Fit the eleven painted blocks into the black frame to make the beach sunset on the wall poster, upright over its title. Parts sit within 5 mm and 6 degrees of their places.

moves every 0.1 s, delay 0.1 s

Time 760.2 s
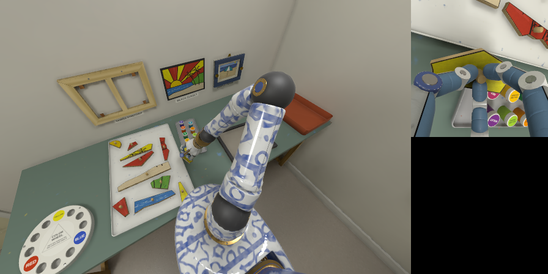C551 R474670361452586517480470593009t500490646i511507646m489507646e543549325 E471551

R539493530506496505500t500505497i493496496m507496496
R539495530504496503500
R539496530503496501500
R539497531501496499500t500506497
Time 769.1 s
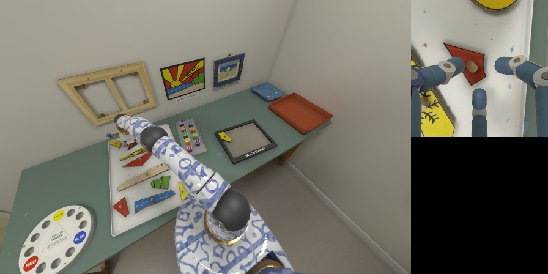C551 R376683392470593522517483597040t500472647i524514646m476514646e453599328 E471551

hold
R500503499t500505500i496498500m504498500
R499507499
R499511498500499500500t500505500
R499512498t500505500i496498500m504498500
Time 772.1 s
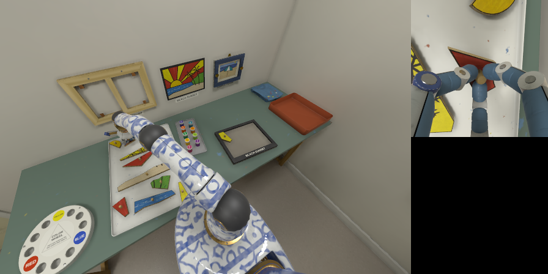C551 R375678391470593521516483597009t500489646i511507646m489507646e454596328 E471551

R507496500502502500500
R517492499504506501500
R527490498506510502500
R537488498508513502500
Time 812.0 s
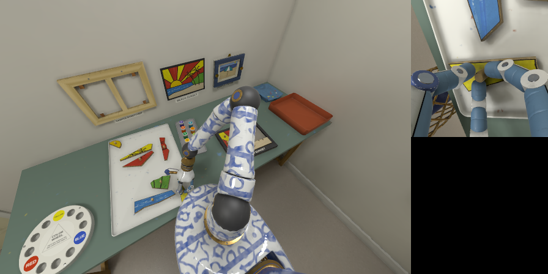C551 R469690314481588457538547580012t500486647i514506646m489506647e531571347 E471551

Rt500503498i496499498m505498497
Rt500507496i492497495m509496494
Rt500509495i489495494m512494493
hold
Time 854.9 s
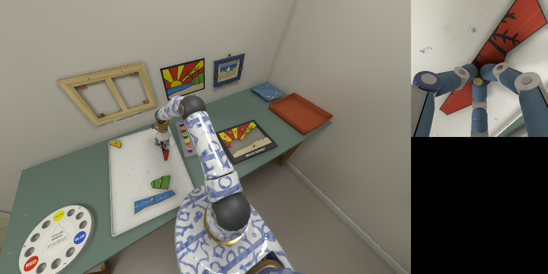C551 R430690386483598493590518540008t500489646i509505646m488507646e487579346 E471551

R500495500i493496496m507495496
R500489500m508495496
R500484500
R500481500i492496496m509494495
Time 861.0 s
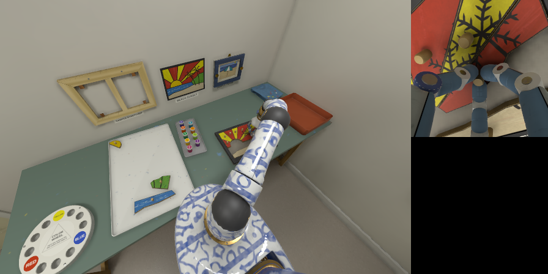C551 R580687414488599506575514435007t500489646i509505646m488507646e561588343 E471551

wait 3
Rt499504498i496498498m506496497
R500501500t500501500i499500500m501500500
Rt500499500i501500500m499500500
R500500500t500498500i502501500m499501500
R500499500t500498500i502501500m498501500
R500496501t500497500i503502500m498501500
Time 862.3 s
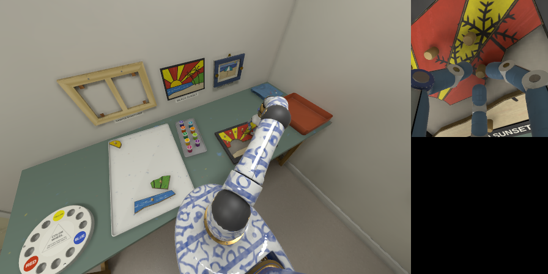C551 R580681415488599507575514435026t500480647i516510646m480511646e561585342 E471551

R486487490500492500500t500497500m499500500
R477495483500487501500e499478489
R470498478500484501500e499477487
R467499476500482501500m501500500
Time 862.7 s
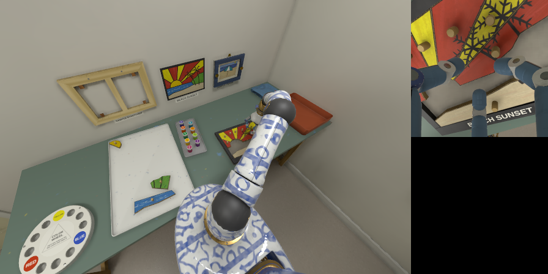C551 R574675410487599506582514445040t500472647i523513646m475514646e559575338 E471551

R465500475500481501500
R465500475500481502500
R466499475500481502500
R466499475500481501500
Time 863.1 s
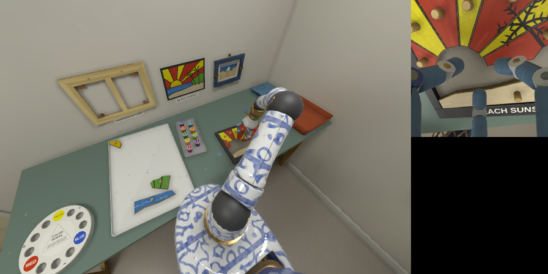C551 R559674400485599502594515470039t500472647i524514646m476514646e557565333 E471551

R465500475500481501500e496486490
R465500474500481502500
R466500474500481502500
R465499475499481501500
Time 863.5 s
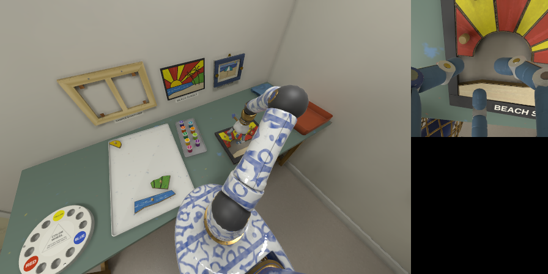C551 R544674388483599498599517498039t500472647i524514646m476514646e554559329 E471551

R465499475499481501500
R466500475499481502500
R466500475499481502500
R465500475499481502500e492494498
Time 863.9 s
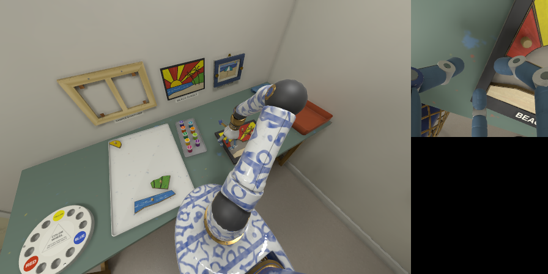C551 R529674377483598493595518526039t500472647i524514646m476514646e549553326 E471551

R465499475499481501500e492494498
R466499475500482501500
R465500475499481502500
R465500475499481501500
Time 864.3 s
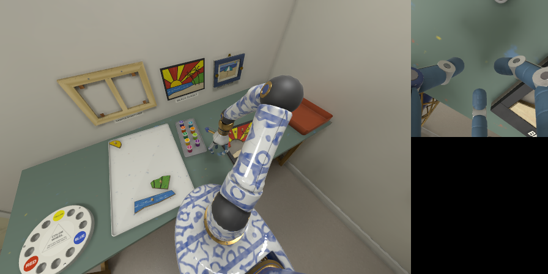C551 R514674366484598488583520552039t500472647i524514646m476514646e545550325 E471551

R465500475499482501500
R465500474499481501500
R465499475499481501500e487500505
R465499475499481501500
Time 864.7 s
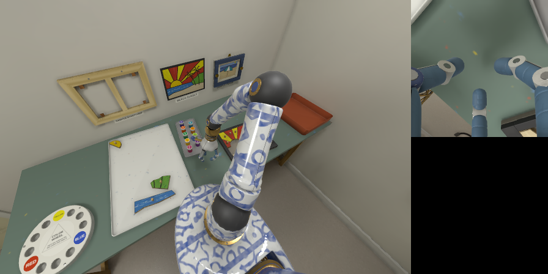C551 R499674354487598483565521573039t500472647i524514646m476514646e537548327 E471551

R466500475498481501500
R465500475498481501500
R465500475499482501500
R465500474499482501500
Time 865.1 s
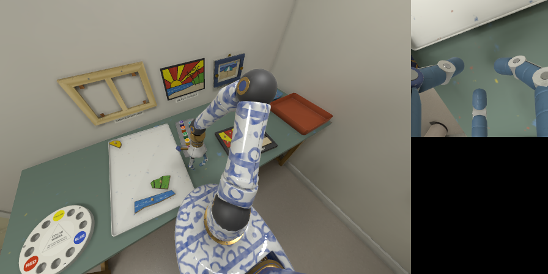C551 R484674343493597478541523588039t500472647i524514646m476514646e529549329 E471551

R465500474499481501500e479505509
R465500475498481501500e478507509
R465499475498481501500e474507508
R465499474499481501500e473508507
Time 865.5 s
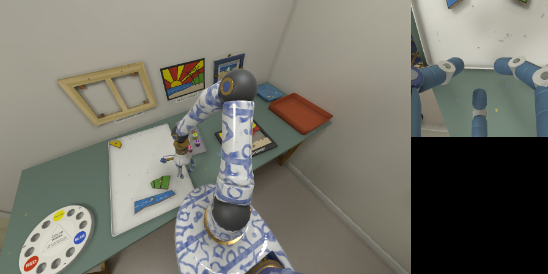C551 R468674332499597475514525596039t500472647i524514646m476514646e518551332 E471551

R465500474499482501500
R465500475499482501500
R465500475499481500500
R465500474498481500500
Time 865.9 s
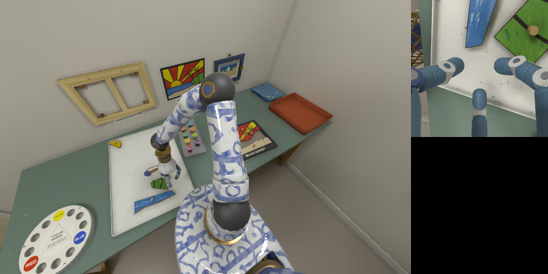C551 R453674321505597474486526595039t500472647i524514646m476514646e505554335 E471551

R465500474498481500500e467515503
R466500475499482500500e468516501
R469503477499484500500e469516500
R474507481499486501500
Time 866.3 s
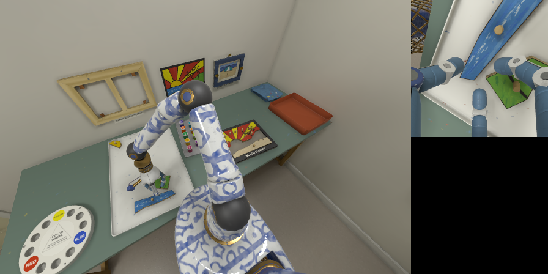C551 R438674310514596475460528587039t500472647i524514646m476514646e490560335 E471551

R483514488500491501500
R492520494500495500500
R497517498
R500510500
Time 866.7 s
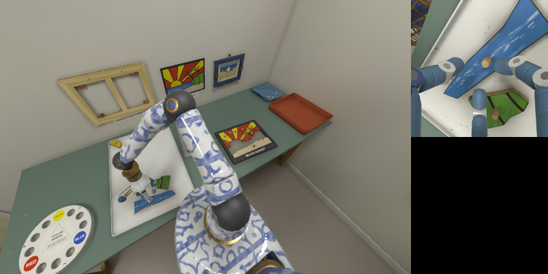C551 R430680304517596476447529580039t500472647i524514646m476514646e479568335 E471551

R501504500
hold
hold
hold
R500503500t500505500i496498500m504498500
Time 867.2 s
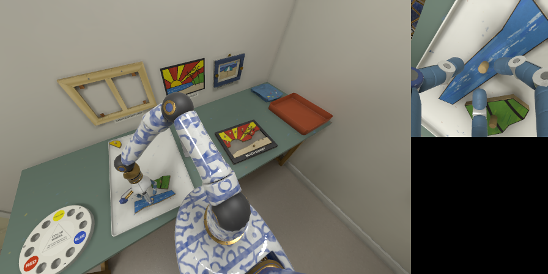C551 R430683304517596476447529580039t500472647i524514646m476514646e478569336 E471551

R500507500
R501510500t500505500m504498500
R501512500t500505500i496498500m504498500
R500511500t500505500i497498500m504498500
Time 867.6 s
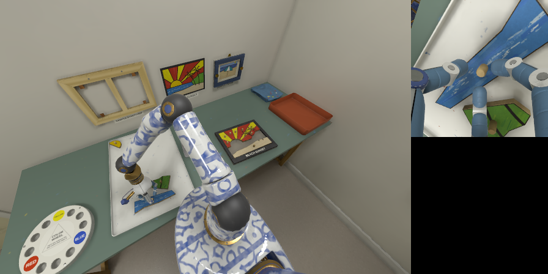C551 R430687304517596476447529580031t500477647i520512646m480512646e477571336 E471551

R500508499t500505500i497498500m504498500
R500505499t500505500i496498500m504497500
Rt500505500i496498500m504497500
Rt500505500
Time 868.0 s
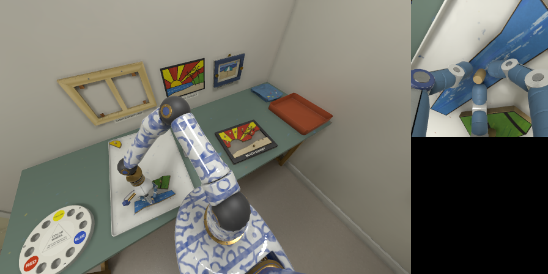C551 R430690303517596476447529579020t500483647i516509646m484509646e475573336 E471551

Rt500505500i497498500m504498500
Rt500505500i497498500m504498500
R500501501t500500499i497498501
Rt500499499i496498500m500501500
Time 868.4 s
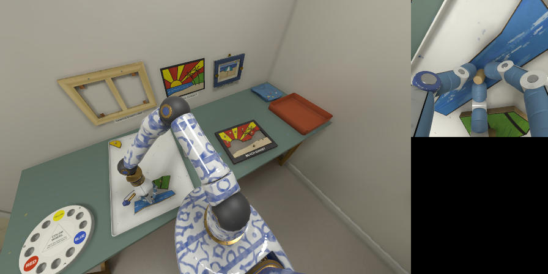C551 R430690303517596476447529580012t500488647i513507646m487507647e475573336 E471551

Rt500499499i496498500m499501500
Ri495498500
R501500500t500503499i498499499m503499499
R501498500t500506497i494497496m508496496
R500496500t500510496i491495494m513493494e504499502
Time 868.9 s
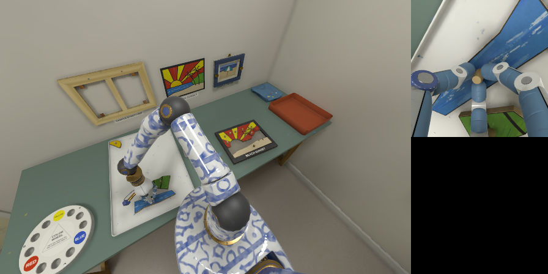C551 R430690304517596477447529580011t500486647i509505647m487507646e475573336 E471551

R500489500t500506497i494497496m508495496e506496501
R500483500
R500479500i493497496
R500478500t500506497i492496495m509494495
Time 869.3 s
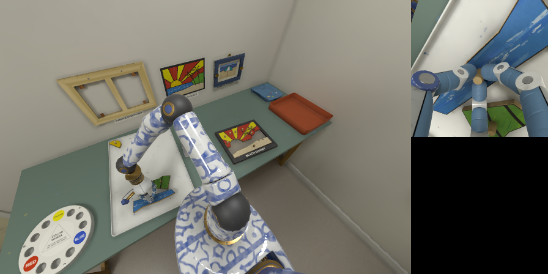C551 R430685304517596477447529580008t500488646i510505646m489506646e477571336 E471551

R501482500t500507497i491495495m510493495
R500489499i490495495m511493494
R500495500
hold
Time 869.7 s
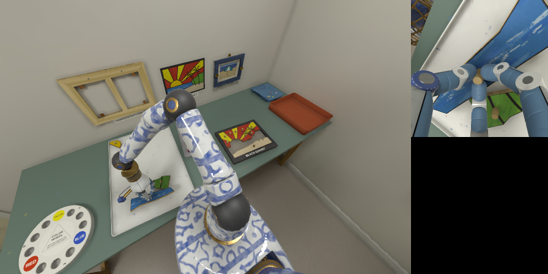C551 R430678304517596477447529580008t500488646i509505646m489506646e480566335 E471551

hold
hold
R503498501
R508496505
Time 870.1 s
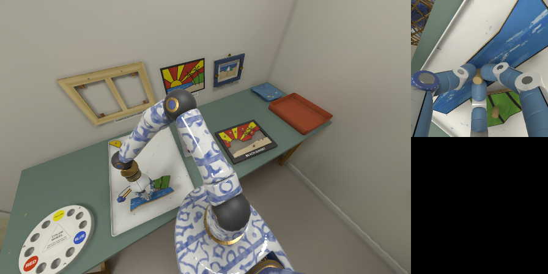C551 R431678304517596476447529580008t500488646i509505646m489506646e480566335 E471551

R518492512
R529490519501499500500e529487505
R538492525
R544495529501499500500
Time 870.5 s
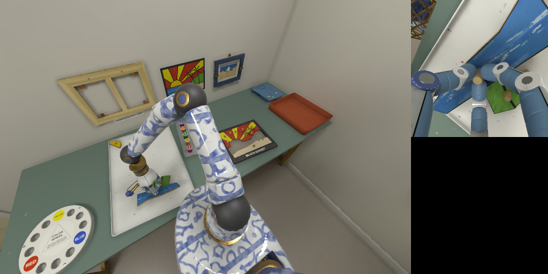C551 R440674310517596477446528579008t500488646i509505646m489506646e488562336 E471551

R545497530501499500500
R545499530501499500500e538490501
R546500530501499500500e537493501
R546500530501499499500e536493498
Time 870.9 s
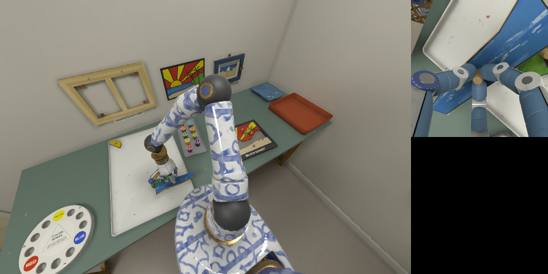C551 R460674323516596479445527579008t500488646i509505646m489506646e505556337 E471551

R546499530501498499500e534493496
R545499530i490496494m510492493e533494494
R545500530501499500500e531496494
R545500531502499500500e530497493
